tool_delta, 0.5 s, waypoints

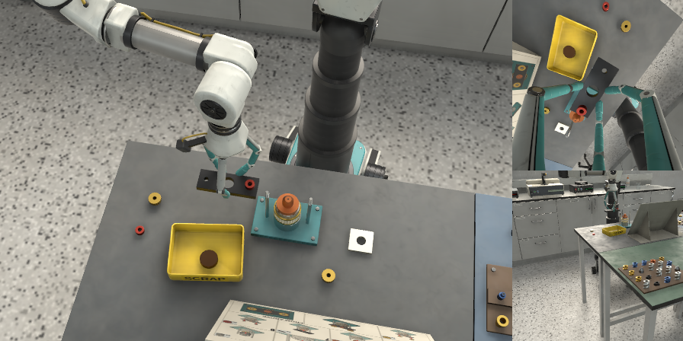R -64 1120 609, 0 100 0, 18 0 98, 39, tips 0 -38 199, 17 12 197, -15 12 197. Base. Camera 2065, -1 87 49, 100 1 0

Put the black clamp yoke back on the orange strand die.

R374509508500499500485t500544486i491472492m507470492 B500500500
